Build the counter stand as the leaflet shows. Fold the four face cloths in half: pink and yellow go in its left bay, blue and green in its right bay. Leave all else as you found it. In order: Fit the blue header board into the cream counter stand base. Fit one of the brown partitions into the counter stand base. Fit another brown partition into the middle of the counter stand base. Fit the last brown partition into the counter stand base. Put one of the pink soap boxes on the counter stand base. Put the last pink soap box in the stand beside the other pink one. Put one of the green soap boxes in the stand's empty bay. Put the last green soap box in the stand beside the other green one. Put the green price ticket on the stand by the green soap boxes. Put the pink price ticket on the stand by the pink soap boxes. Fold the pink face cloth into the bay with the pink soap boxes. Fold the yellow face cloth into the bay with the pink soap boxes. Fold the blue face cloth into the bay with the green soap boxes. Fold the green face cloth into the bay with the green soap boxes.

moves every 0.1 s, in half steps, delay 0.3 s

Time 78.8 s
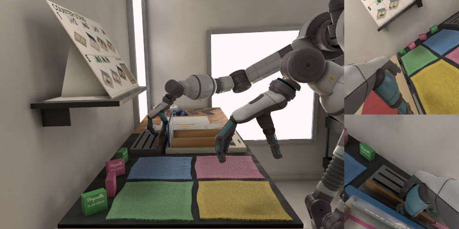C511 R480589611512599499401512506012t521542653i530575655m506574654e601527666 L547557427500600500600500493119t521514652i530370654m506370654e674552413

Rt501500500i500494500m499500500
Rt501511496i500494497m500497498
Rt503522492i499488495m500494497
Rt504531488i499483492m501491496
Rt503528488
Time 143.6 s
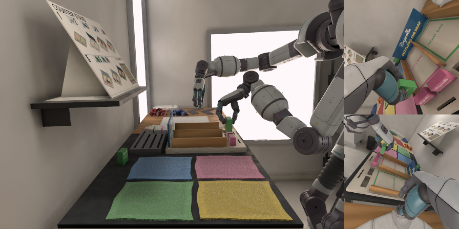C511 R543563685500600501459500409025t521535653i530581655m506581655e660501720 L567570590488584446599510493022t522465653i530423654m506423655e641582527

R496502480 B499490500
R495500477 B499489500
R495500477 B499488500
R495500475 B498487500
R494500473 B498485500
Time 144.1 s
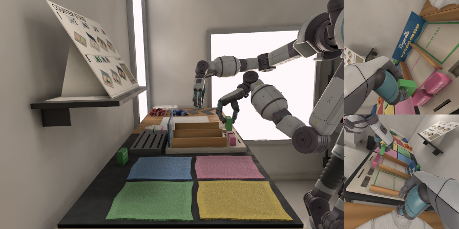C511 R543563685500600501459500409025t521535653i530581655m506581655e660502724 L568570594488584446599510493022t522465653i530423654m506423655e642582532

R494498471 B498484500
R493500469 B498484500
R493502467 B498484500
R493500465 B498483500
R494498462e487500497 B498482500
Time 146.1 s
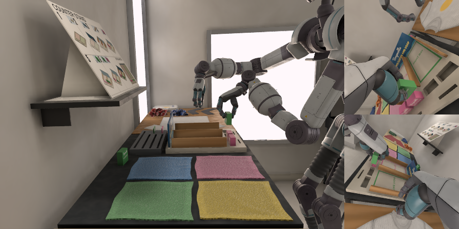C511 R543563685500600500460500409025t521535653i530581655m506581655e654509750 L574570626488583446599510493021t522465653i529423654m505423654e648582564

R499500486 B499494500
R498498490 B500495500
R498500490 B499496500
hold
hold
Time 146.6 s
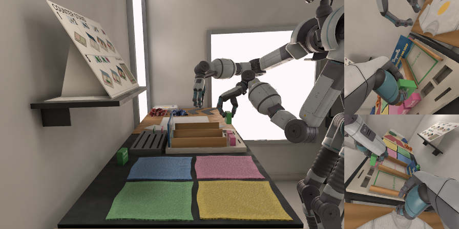C511 R543563685500600500460500409025t521535653i530581655m506581655e653510753 L575570630488583446599510493021t522465653i529423654m505423654e649582567

hold
R500498498
hold
hold
hold
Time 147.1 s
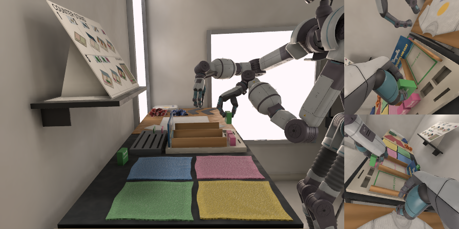C511 R543563685500600500460500409025t521535653i530581655m506581655e653510753 L575570630488584446599510493021t522465653i529423654m505423654e649582568

hold
hold
L500508500
L498518502500500498500e496500493
L498530502499500496500t498482495m501509496e491500486
L496536503499500496500e488500482
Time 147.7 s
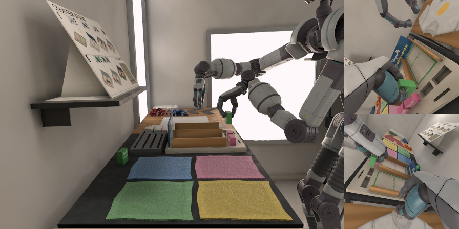C511 R543563685500600500460500409025t521535653i530581655m506581655e653510753 L575570630488584446599510493021t522465653i529423654m505423654e649582568

L498542502499500496500e490500480
L498538500e487500478
L498530500e487498478
L500526500e490500482
L500516500e491498488
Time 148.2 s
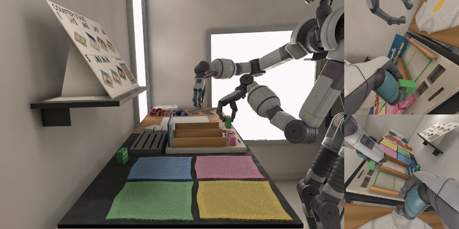C511 R543563685500600500460500409025t521535653i530581655m506581655e653510753 L575579631490583446599507493022t521465653i529424654m506423654e647582563

L500512500e494500491
Le495498497
hold
hold
hold
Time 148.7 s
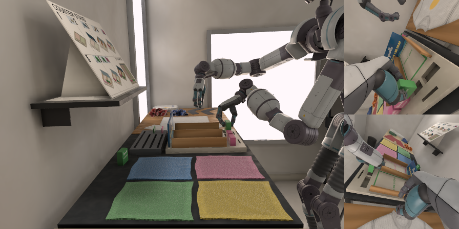C511 R543563685500600500460500409025t521535653i530581655m506581655e653510753 L575584631490583446599507493022t521465653i529424654m506423654e645582560

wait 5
L500502500
L500504502e495498497
L498508502e491498494
L499510504e488496492
L499512504e488496492
L499510504500502500500e488496490
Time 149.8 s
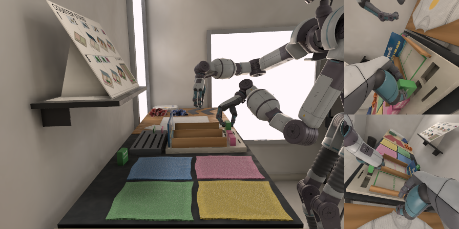C511 R543563685500600500460500409025t521535653i530581655m506581655e653510753 L575584631490584446599507493022t521465653i529424654m506423654e644581560

L498510502e488496490
L498510502e490498492
L498508502
L500508502
L500506500502500500500
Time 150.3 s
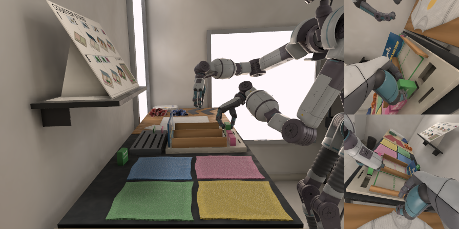C511 R543563685500600500460500409025t521535653i530581655m506581655e653510753 L574587632490583446599507492022t521465653i529424654m506423654e641580558

L500506500
L500506500
L500506500
L500504500
hold
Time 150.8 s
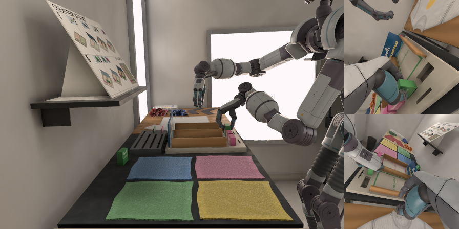C511 R543563685500600500460500409025t521535653i530581655m506581655e653510753 L574589632490584447599507492022t521465653i529424654m506423654e642581557

hold
hold
L500502500
L500504500
L500508500t500482495
L500510500
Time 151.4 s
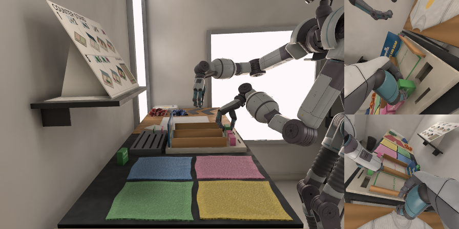C511 R543563685500600500460500409025t521535653i530581655m506581655e653510753 L574590632490584447599507492022t521465653i529424654m506423654e642581557

L500510500
L500510500
L500508500
L500508500
L500504500
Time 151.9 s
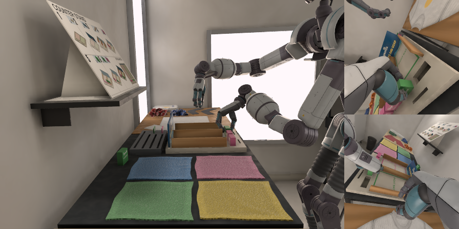C511 R543563685500600500460500409025t521535653i530581655m506581655e653510753 L574592632490584446599507492022t521465653i529424654m506423654e643581557

L500504500
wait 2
Lt500491498i500505499m500505498
Lt501500500i500501500m500501500
Lt500501500i500499500m500499500
hold
Lt500501500i500499500m500499500
Li500499500m500499500
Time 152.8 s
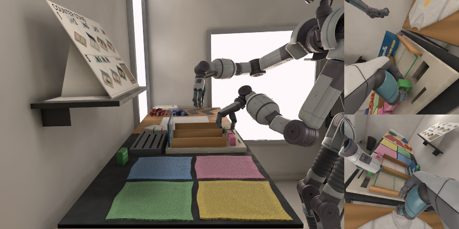C511 R543563685500600500460500409025t521535653i530581655m506581655e653510753 L574593632490584447599507492024t521467653i529423655m506422655e643582557

Lt500504500i500495500m500495500
Lt501507500i500490500m500491500
Lt501508500i500489500m500489500
Lt501504500m500493500
Lt500501500
hold
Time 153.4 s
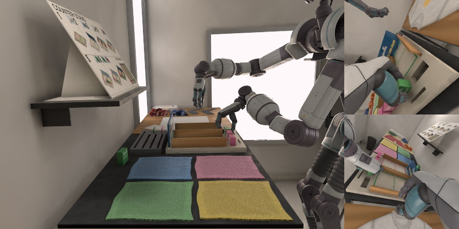C511 R543563685500600500460500409025t521535653i530581655m506581655e653510753 L574594632490584447599507492038t521473654i529414655m506414655e643582556

hold
hold
hold
L500498500
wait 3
L500498500
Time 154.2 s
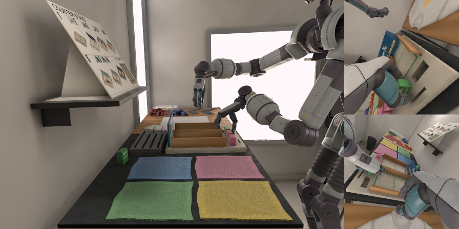C511 R543563685500600500460500409025t521535653i530581655m506581655e653510753 L574594632490584447599507492046t521475654i529409655m506409655e643582556

hold
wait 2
L500492500
L500480500
L498464500502500502500
L498456498503502504500e484492499
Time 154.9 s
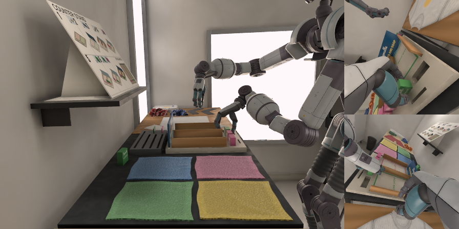C511 R543563685500600500460500409025t521535653i530581655m506581655e653510753 L574593632490584447599507492046t521475654i529409655m506409655e643582557

L494448491505502505500e480492492
L486446481509502504500e482494483
L468452454515502503500e489500459
L452462428521504502500e494502434
L442470410523504501500
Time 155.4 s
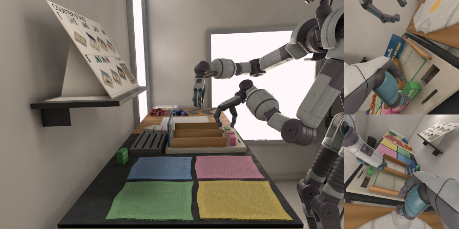C511 R543563685500600500460500409025t521535653i530581655m506581655e653510753 L572580630486586452599511491046t521475654i529409655m506409655e640580555

L439474405525506501500
L439476405525506501500
L439476406525504501500e509498414
L439474406525504503500e507494417
L437476407525506503500e509492418
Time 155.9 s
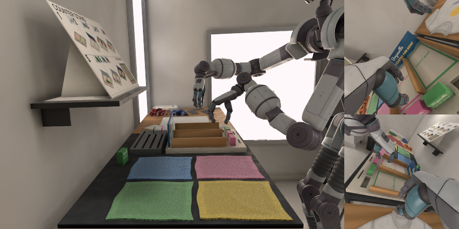C511 R543563684500600500460500409025t521535653i530581655m506581655e653510753 L559574611484594469599513489046t521475654i529409655m506409655e640581536

L437482407525506501500e512492422
L432484410525506501500
L427490413525506501500
L421500418525506501500
L416508422525504501500
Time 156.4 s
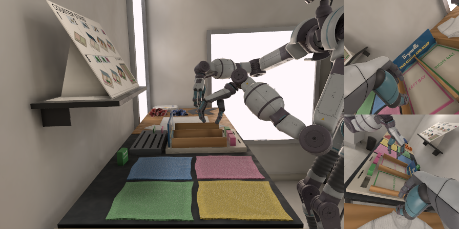C511 R543563685500600500460500409025t521535653i530581655m506581655e653510753 L543568589483598491598516488046t521475654i529409655m506409655e642579517

L415512426525506501500
L413514428524506499500
L413514428524506499500
L413514428524506499500
L413516428525506501500
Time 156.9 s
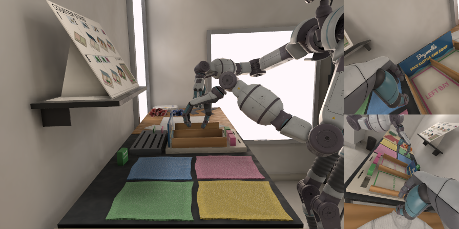C511 R543563685500600500460500409025t521535653i530581655m506581655e653510753 L522569570484598512597518486046t521475654i529409655m506409655e641575505

L412516431525506501500
L409516437524506499500
L406518450522506499500
L403520465520504500500
L402522482516504499500
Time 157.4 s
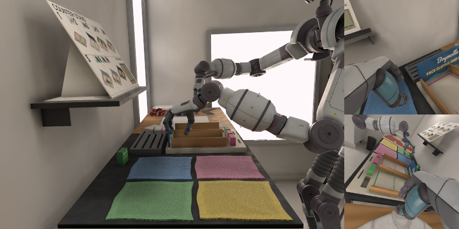C511 R543563685500600500460500409025t521535653i530581655m506581655e653510753 L500572553486593534597520485046t521475654i529409655m506409655e634568498

L403522496512504499500
L405522506510504500500
L406524508510502500500
L408522509508502498500
L414522510506502499500
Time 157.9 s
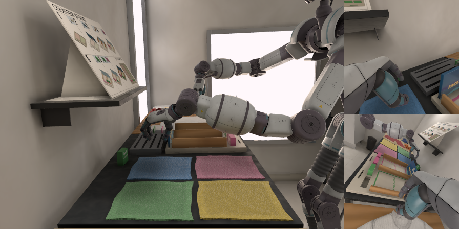C511 R543563685500600500460500409025t521535653i530581655m506581655e653510753 L476576549489587547596521484046t521475654i529409655m506409655e616558504

L423518512
L429518511500500500500
L435516512
L441516510
L447514511498500500500
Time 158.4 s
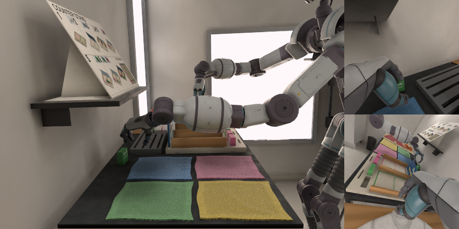C511 R543563685500600500460500409025t521535653i530581655m506581655e653510753 L455580550491584553596521484046t521475654i529409655m506409655e597542516

L455512509
L469508509
L483506508
hold
hold
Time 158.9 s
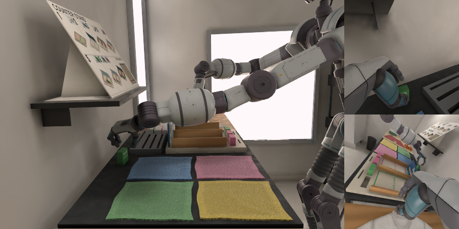C511 R543563685500600500460500409025t521535653i530581655m506581655e653510753 L442583551491584554596521484046t521475654i529409655m506409655e580517526

hold
hold
hold
hold
L499510496493498504500e513538495
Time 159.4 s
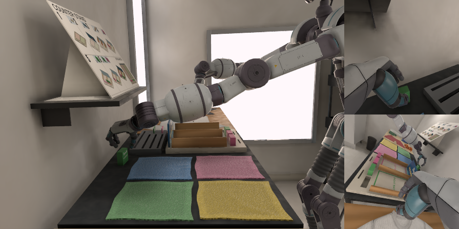C511 R543563685500600500460500409025t521535653i530581655m506581655e653510753 L441583552490585552597521484046t521475654i529409655m506409655e578511528

L499520496487498505500e531574491
L502530498483496508500e535580491
L500526500483496508500e529562494
L498520498484496510500
L502524500485496507500
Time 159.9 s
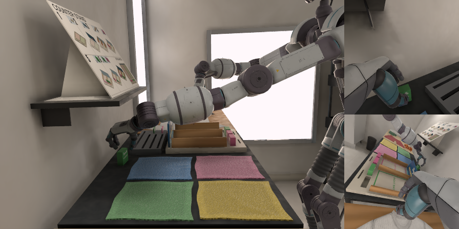C511 R543563684500600500460500409025t521535653i530581655m506581655e653510753 L441588551487589544596522484046t521475654i529409655m506409655e582522527

L502522500491496504500
hold
hold
L502502500
hold
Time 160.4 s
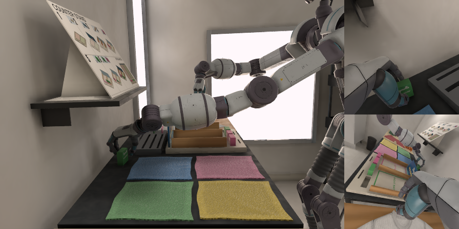C511 R543563685500600500460500409025t521535653i530581655m506581655e653510753 L441591551482592536596525484046t521475654i529409655m506409655e586529526

hold
Lt500495500i500504500m500504500
Lt500493500i500505500m500505500
Li500506500m500505500
Lt500495500i500506500m500506500
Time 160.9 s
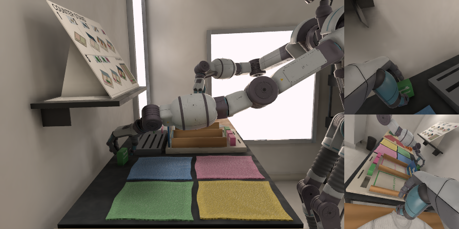C511 R543563685500600500460500409025t521535653i530581655m506581655e653510753 L441591551482591536596525484041t521473654i529411655m506411655e586529526

Lt500495500i500506500m500505500
Lt500495500i500506500m500506500
Lt500495500i500506500m500506500
Lt500500499i500501500m500506500
Lt500496499i500504499m500501499
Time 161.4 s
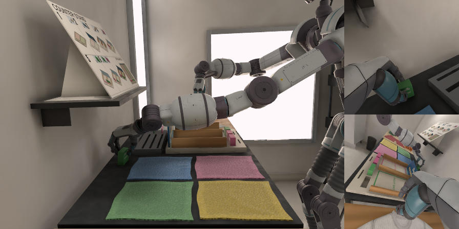C511 R543563685500600500460500409025t521535653i530581655m506581655e653510753 L441591551482591536596525484026t522465654i529419655m506419655e586529526

Lt501488497i500507498m500502498
Lt501481495i500511497m500504498
Lt501481495i500512496m500505498
Lm500506498
hold
hold
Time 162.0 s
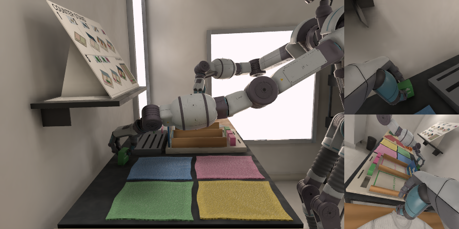C511 R543563685500600500460500409025t521535653i530581655m506581655e653510753 L441591551482591536596525484022t522464653i530421655m506421654e586529526

L502492500t502481495
L506484499
L518474496
L532468495
L554470495
